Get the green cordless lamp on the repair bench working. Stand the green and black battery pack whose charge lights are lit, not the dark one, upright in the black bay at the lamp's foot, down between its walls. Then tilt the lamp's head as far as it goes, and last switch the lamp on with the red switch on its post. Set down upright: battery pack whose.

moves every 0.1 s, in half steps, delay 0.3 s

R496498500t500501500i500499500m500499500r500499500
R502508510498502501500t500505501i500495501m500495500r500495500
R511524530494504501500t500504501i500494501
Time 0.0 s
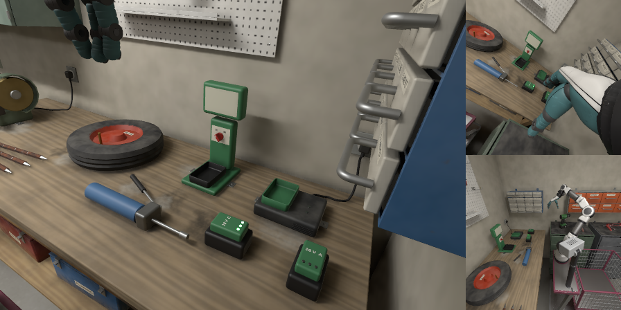C528 R463510300500600500547500588096t515488623i521606624m504606625r487607622e373505257

R521540550487508501500t500507501i500493501m500495500r500495500
R526550561484512503500i500496500m500495500r500495500
R529558568484512503500t500506501i500498500m500499500
R533562573484512503500t500518501i500491501m500495500
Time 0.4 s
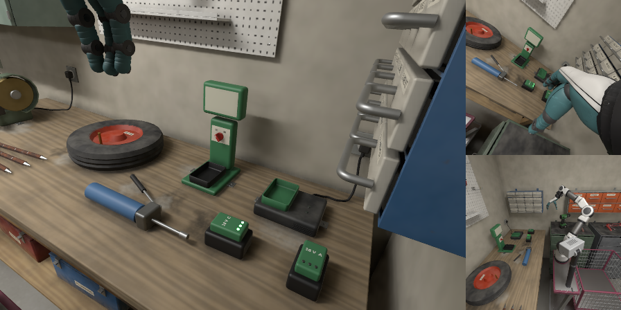C528 R465514305499600497549504587094t515492624i521600625m504602625r488602622e373504258

R534562575481512502500t500500499i500501500m500498500
R532562575481512502500t500496499i500502500
R532564575482514503500
R534564575482514503500
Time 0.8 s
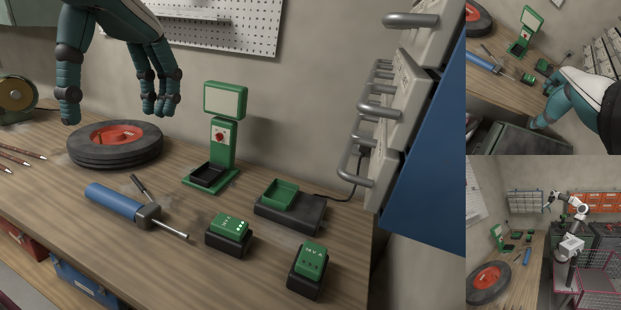C528 R473527320495599483556516581076t515505625i521593626m504597625r488598622e375497271

R533562573483512501500
R534564575483512501500
R535568572481512502500
R535570568482512503500
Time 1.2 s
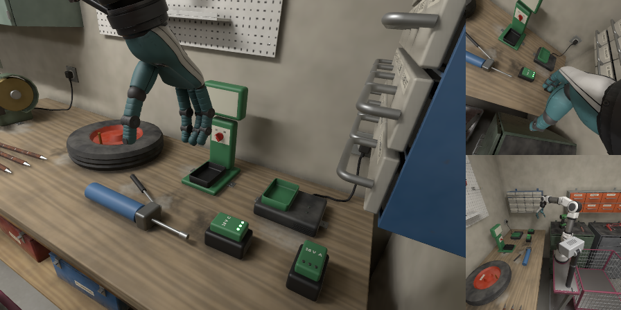C528 R481542336490595470563529572085t515497624i521597626m504597625r488598622e381490292

R534572559493506503500
R535574552510496504500
R535576542524488505500
R536580539530484505500
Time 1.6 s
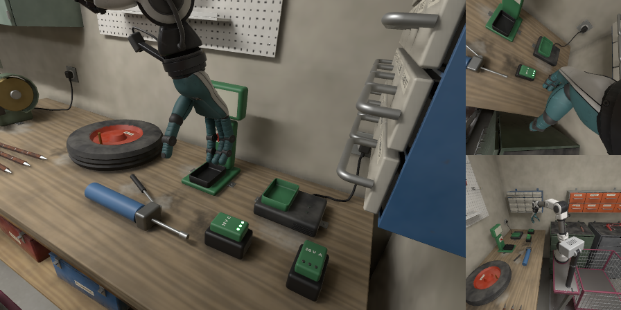C528 R489558352484590459568540561085t515497624i521597626m504597625r488598622e387489325

R535578535532484504500
R533578532532486504500
R531578532532486504500
R529578533532484504500e577534522
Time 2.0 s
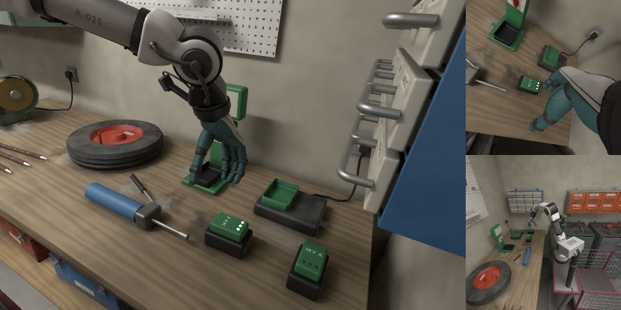C528 R497576362483595473561531573085t515497624i521597626m504597625r488598622e398494342

R527572532529484503500
R523566534528486504500
R519558529523488503500
R515548524520490502500
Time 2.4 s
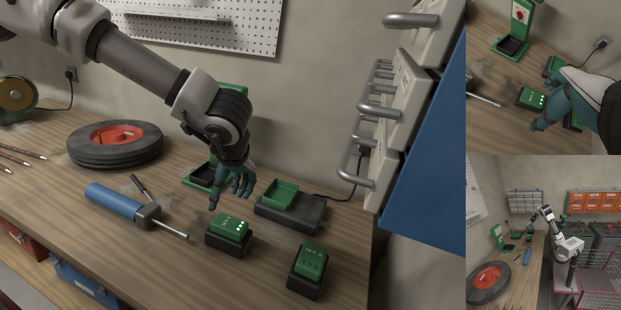C528 R505594370481598493551516585085t515497624i521597626m504597625r488598622e414500347

R510532518516494502500
R505522513512496502500
R501510508
R499502503
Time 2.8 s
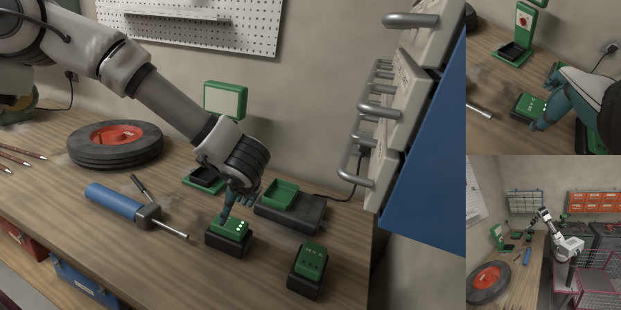C528 R509607377479597507543503590085t515497624i521597626m504597625r488598622e428508349

hold
hold
hold
hold
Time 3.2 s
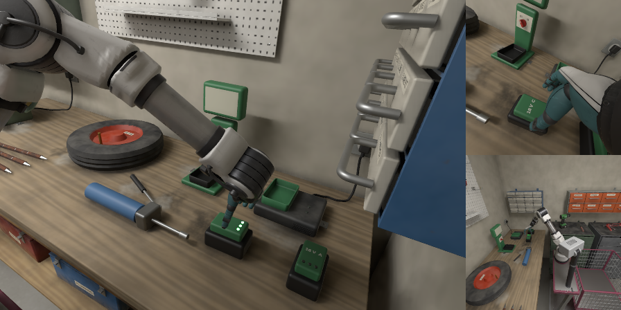C528 R510610378478597510542500591085t515497624i521597626m504597625r488598622e432510350

R497494499
R495492498
hold
R496494500
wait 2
R493516499t500504500i500498500m500496500r500497500
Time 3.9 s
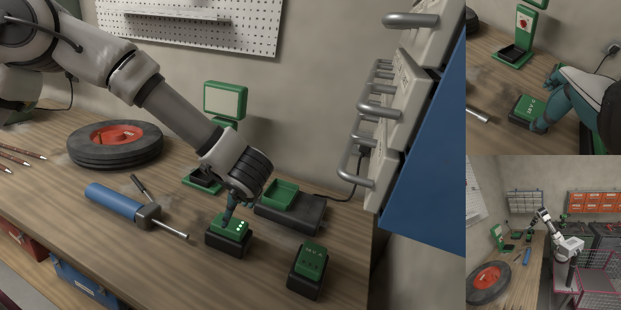C528 R510609378478597510542500591085t515497624i521597626m504597625r488598622e431510349

R488534498t500506500i500496500m500495500r500495500
R487538499m500495500
R487532501t500505500i500497500m500495500r500495500e510514513
R488526503t500505500i500497500m500495500r500495500
R493518503t500505500i500497500m500495500r500495500
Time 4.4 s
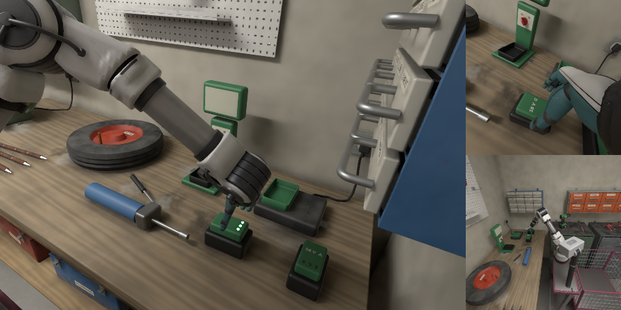C528 R509614378478597510542500591079t515500624i521595626m504594625r488595622e432511350

R496510500t500505500i500497500m500495500r500495500
Rt500505500i500497500m500495500r500495500
R497498499t500505500i500497500m500495500r500495500
Rt500504500i500497500m500495500r500495500
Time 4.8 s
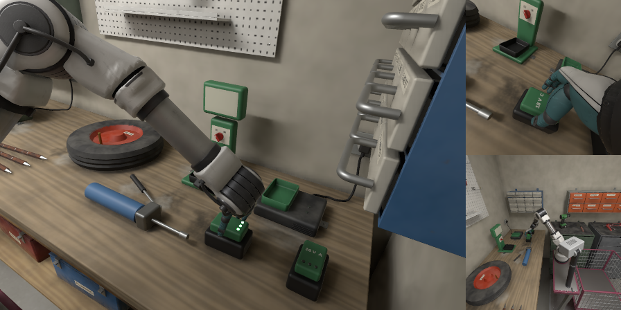C528 R507620379478597510542500591068t515506624i521591626m504588625r488589622e434513352

Rt500504500i500496500m500495500r500495500
Rt500504500m500499500r500495500
Rt500499500i500496500r500499500
Ri500496500m500501500r500501500
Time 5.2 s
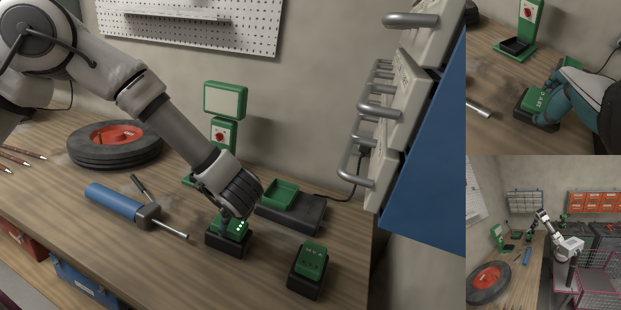C528 R507621379478597510542500591058t515512624i521587626m504582625r488583622e434513352

Ri500496500r500501500
Ri500496500
R497494499i500495500
R497484499t501515498i500492499m500495499r500498500
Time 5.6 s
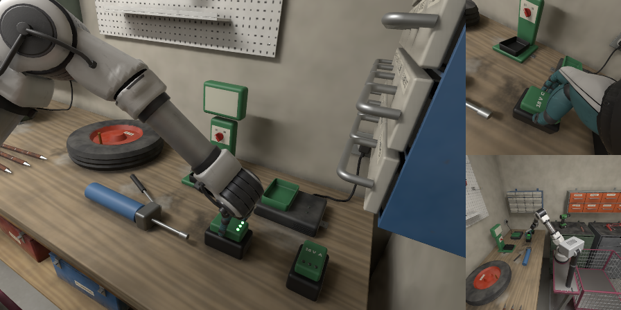C528 R507621379478597510542500591056t515511624i521582626m504582625r488582622e434513352

R496472500500502500500t502531494i500484497m500491498r500496499
R494456502500508500500t504543487i499476495m500487497r500494499
R492440506500518500500r500494499
R485424511500526500500t504542486i500473494m500485497r500494499
R479422518500530500500
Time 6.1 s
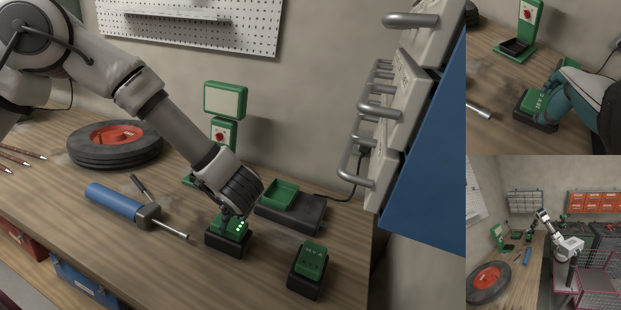C528 R507619379478597510543500590051t515514624i521580626m504580625r488581622e433512351

R476440521500534500500t503542486r501494499
R473462524499536503500
R468480527498536505500
R465486530498536505500
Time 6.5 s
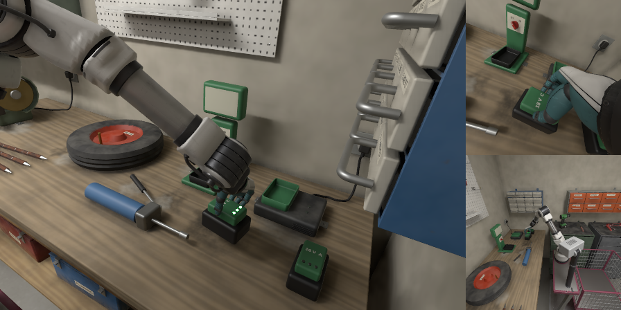C528 R504605381480597514558500581050t516515624i521580626m504580625r487580621e421504348

R463490535497536503500
R465492535497534503500
R463494535499534503500e453494518
R465494536498536501500e451496523
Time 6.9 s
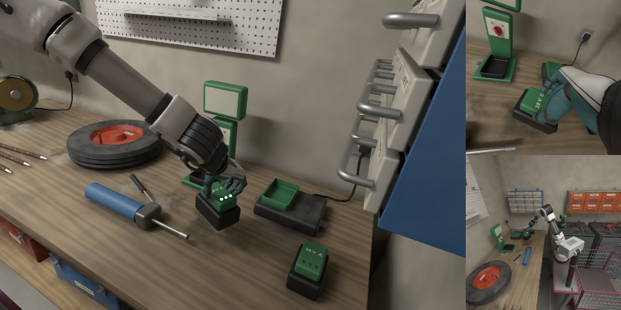C528 R498601388481596518578504562050t516515624i521579626m504580625r488580621e409498347

R466492538497536499500
R468492537499536498500
R467494540499538498500
R468496542498538496500
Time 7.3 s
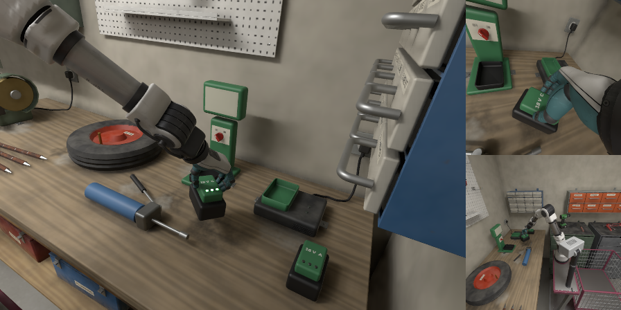C528 R491601396485596521592506539050t516515624i521579626m504580625r488580621e398496350

R468494542498536496500
R469494539499536498500t502543486r500494500e404564611
R466494538499536498500e398582613
R465494541498536496500
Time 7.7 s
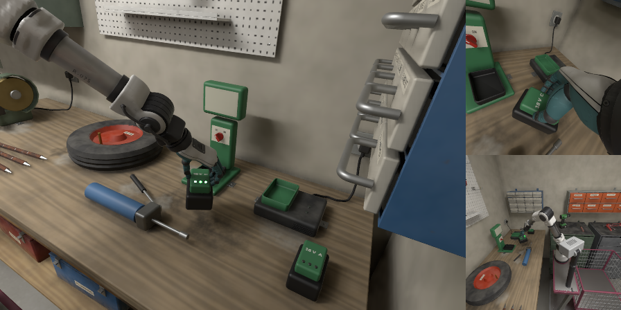C528 R485601405493597524599505511050t516515624i521579626m504580625r488580621e384499362

R466494538500536496500
R467496536500536496500
R470494532498532496500
R473496529499528498500
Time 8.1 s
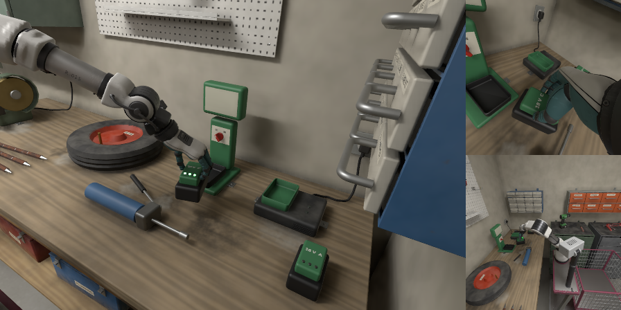C528 R478601414501597524599503484050t516515625i521579626m504579625r487580622e362516385

R480496519499522498500
R486496513499514498500
R492494506500508500500
hold
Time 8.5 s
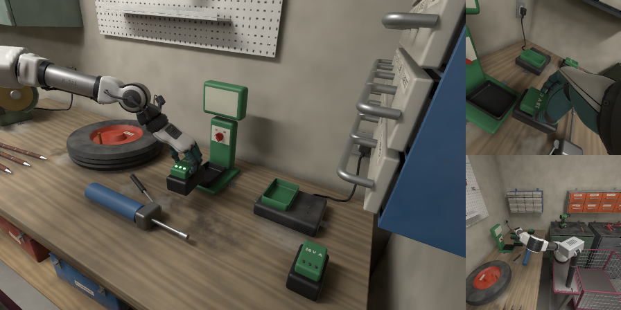C528 R472601422509597523592500460050t516515625i521579626m504579625r487579622e348536399

hold
hold
R499494498t501543485m501486496
hold
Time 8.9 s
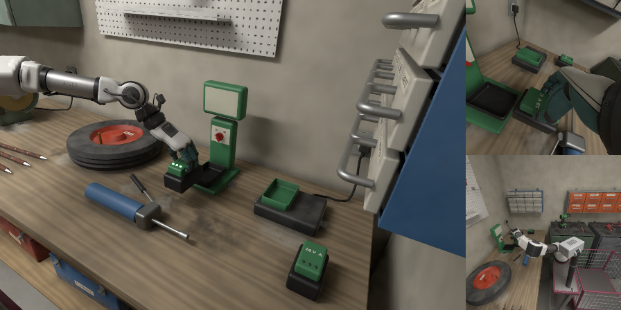C528 R470601424512597522588500453050t516515625i521579626m504579625r487579622e345542402

R501494497
R503494497
R501494497
hold
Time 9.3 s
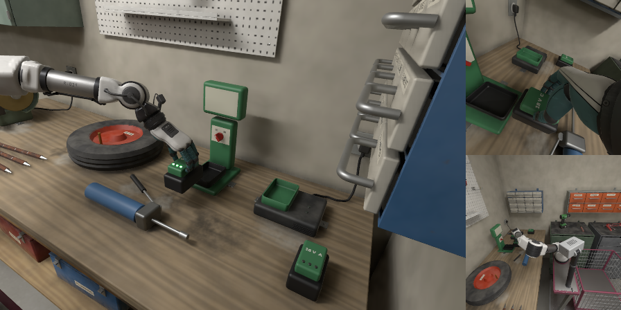C528 R470601424511597522589500454050t515515624i521579626m504580625r487580622e346542402

hold
R509494516
R519496535
R527498549498500501500
R531496558e543534530
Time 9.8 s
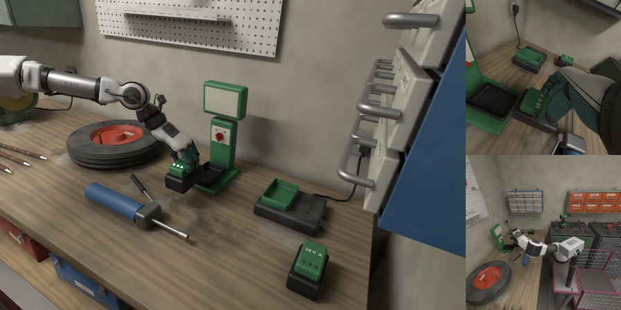C528 R471602424511597522589500454050t514515624i521579626m504580625r487580622e346542402

R534498566498500501500
R534498566t504543486i499475494
R536496563
R535498561501500502500
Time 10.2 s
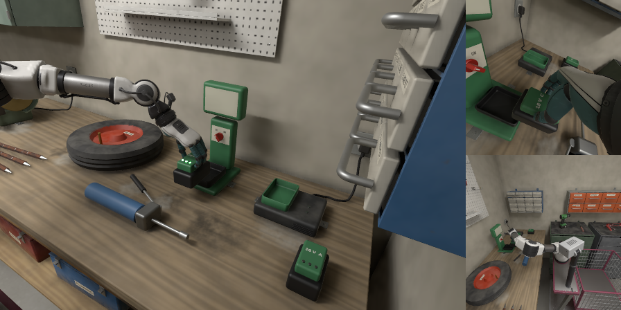C528 R477602434511597520589500454050t514515624i521579626m504579625r487580622e353547407

R526502550
R517506536
R508512518
R502518506e504524509
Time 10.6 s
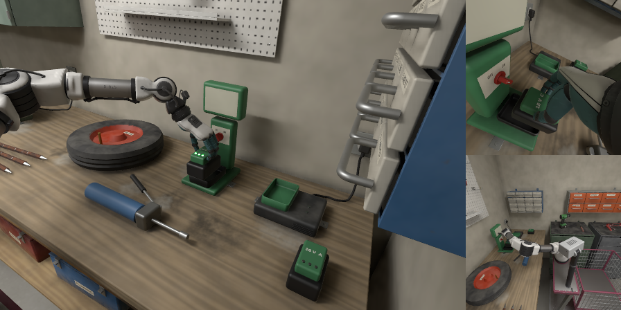C528 R485604449510598519588500453050t515515624i521579626m504579625r487580622e365554412

R498520501e499524509
R497522499e498516505
R498518496e500510504
R497516499e500510504
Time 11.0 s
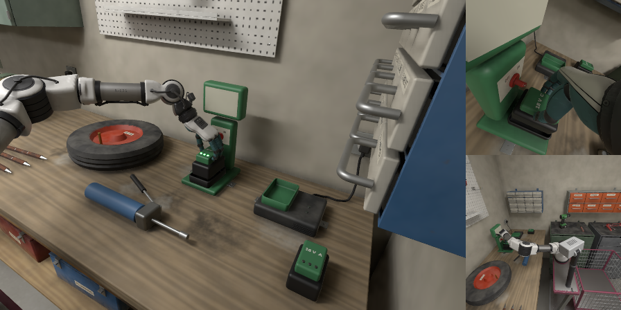C528 R488608454510598520588501453050t515514624i521579626m504579625r487580622e369558414

R497510499e501508502
R497504497e501506502
R498500496e501504502
Re503504501
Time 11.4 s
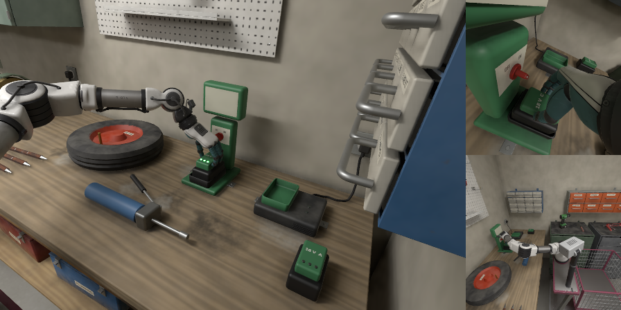C528 R488614454510598520588501453050t515514624i521579626m504579625r487580622e369561415

hold
hold
R499502498t501523496i499487498m500493499r500497500
R499500498t499500500i500500501m500500501r500501500
R499494498t500498500i500502500m500502500r500502500
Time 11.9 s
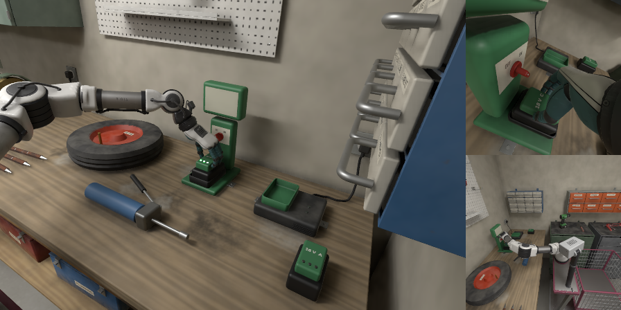C528 R488614454510598520588501453050t516514625i521579626m504579625r488579622e369562415

R498488496t500497500i500504500m500504500r500505500
R495470493499500498500t500490499i500510499m500511499r500510500
R493450490499496498500t500481499i500518500m500518500r500517500
R490440487494484496500t499485499i500512500m500512500r500512500
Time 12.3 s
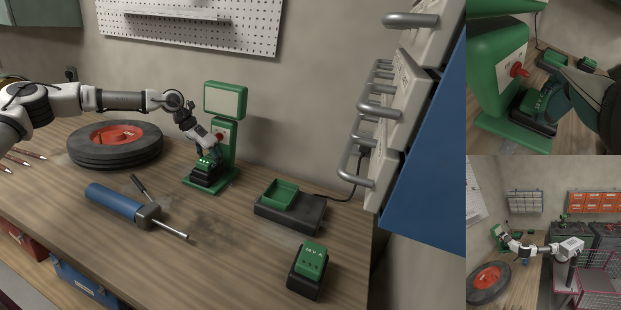C528 R488614454510598520588501453055t516511625i521580626m504580626r487580622e369562415

R489436483488474492500t499494500
R484436483486470488500t500502500
R483436481486468488500
R483434481486468488500t500502500
